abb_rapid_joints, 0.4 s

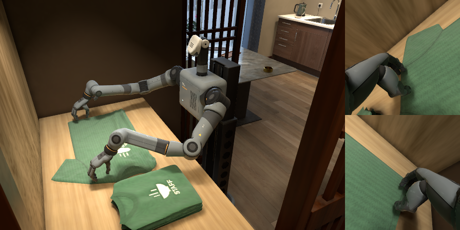R joints 37 49 -17 75 47 -66 12, 706 -426 41, 1 -1 -100, 100 -2 1, 45, tips 16 16 124, 26 78 125, 6 77 125, -15 78 121. L joints 47 33 -35 82 31 -73 38, 721 173 38, 0 -1 -100, -100 2 0, 45, tips 17 -16 124, 26 -77 125, 6 -78 124, -15 -78 121. Torso joints 645. Base. Camera 839 1205 935, -38 -77 -50, -89 45 -1
T_ROB_R: MoveAbsJ [37.1,49.4,-17.3,74.8,47.0,-65.8,12.1], vmax, fine, tool0;
T_ROB_R: g_MoveTo 45.1;
T_ROB_R: Set_thumb [16.3,16.0,123.5];
T_ROB_R: Set_index [26.3,77.7,124.8];
T_ROB_R: Set_middle [5.6,77.4,124.7];
T_ROB_R: Set_ring [-15.3,77.8,121.0];
T_ROB_L: MoveAbsJ [46.6,33.4,-35.4,82.2,31.2,-72.8,38.2], vmax, fine, tool0;
T_ROB_L: g_MoveTo 44.9;
T_ROB_L: Set_thumb [17.1,-16.0,123.8];
T_ROB_L: Set_index [26.3,-77.3,124.8];
T_ROB_L: Set_middle [5.6,-77.5,124.4];
T_ROB_L: Set_ring [-15.4,-78.0,121.2];
Set_torso [645.1];
Set_base [0.0,0.0,0.0];

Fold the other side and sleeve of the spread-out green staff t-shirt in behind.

T_ROB_R: MoveAbsJ [35.3,48.7,-17.3,74.4,46.7,-63.9,11.9], vmax, fine, tool0;
T_ROB_R: g_MoveTo 44.9;
T_ROB_R: Set_thumb [16.2,16.2,123.5];
T_ROB_R: Set_index [26.5,77.4,124.8];
T_ROB_R: Set_middle [5.6,78.0,124.7];
T_ROB_R: Set_ring [-15.5,78.4,121.0];
T_ROB_L: MoveAbsJ [45.3,32.7,-36.2,81.1,30.0,-70.7,38.5], vmax, fine, tool0;
T_ROB_L: g_MoveTo 44.6;
T_ROB_L: Set_thumb [17.0,-15.9,123.7];
T_ROB_L: Set_index [26.4,-77.5,124.8];
T_ROB_L: Set_middle [5.6,-77.4,124.3];
T_ROB_L: Set_ring [-15.5,-78.7,121.1];
